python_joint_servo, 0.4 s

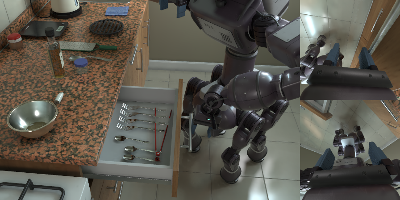R joints 139 65 -55 135 -53 99 -72, 451 -86 357, 0 0 -100, 0 -100 0, 94. L joints 115 90 -103 128 75 -51 113, 603 268 25, 14 -15 -98, 69 -69 20, 55. Torso joints 86. Camera 1300 835 880, -48 -61 -62, -78 63 -1
right.servo_j([2.421, 1.128, -0.961, 2.349, -0.921, 1.730, -1.263])
right.gripper.move(0.094)
left.servo_j([2.002, 1.576, -1.797, 2.238, 1.306, -0.883, 1.972])
left.gripper.move(0.055)
torso.move(0.086)

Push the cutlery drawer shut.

right.servo_j([2.414, 1.130, -0.963, 2.349, -0.924, 1.728, -1.267])
left.servo_j([2.014, 1.440, -1.777, 2.134, 1.303, -0.842, 2.022])
left.gripper.move(0.056)
torso.move(0.087)
